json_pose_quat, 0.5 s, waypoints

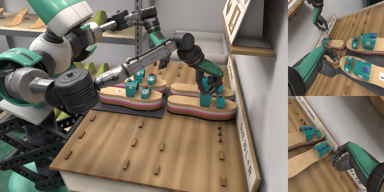R 721 -64 157, 5 1 -100, 90 43 5, 8, tips 14 35 124, 23 58 124, 6 58 125, -10 43 56, -22 41 51. L 517 138 150, 0 -1 -100, -73 68 -1, 28, tips 16 -25 125, 23 -68 125, 7 -68 125, -10 -40 66, -22 -39 60. Base. Camera 666 -846 581, -18 84 -51, 98 21 0
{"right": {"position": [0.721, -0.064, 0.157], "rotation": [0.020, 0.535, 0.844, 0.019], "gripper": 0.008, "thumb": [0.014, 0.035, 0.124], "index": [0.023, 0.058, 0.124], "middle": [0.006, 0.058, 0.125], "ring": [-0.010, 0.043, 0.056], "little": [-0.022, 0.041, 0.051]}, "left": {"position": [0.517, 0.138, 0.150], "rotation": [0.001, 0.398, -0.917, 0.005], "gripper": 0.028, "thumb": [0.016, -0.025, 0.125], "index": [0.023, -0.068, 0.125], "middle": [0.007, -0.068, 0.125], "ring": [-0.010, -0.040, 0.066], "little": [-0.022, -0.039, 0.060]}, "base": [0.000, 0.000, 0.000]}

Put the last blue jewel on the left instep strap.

{"right": {"position": [0.596, -0.035, 0.172], "rotation": [0.011, 0.449, 0.893, 0.010], "gripper": 0.000, "thumb": [0.015, 0.046, 0.121], "index": [0.022, 0.054, 0.123], "middle": [0.006, 0.052, 0.123], "ring": [-0.011, 0.043, 0.056]}, "left": {"position": [0.633, 0.184, 0.122], "rotation": [-0.007, 0.477, -0.879, 0.013], "little": [-0.021, -0.039, 0.060]}}
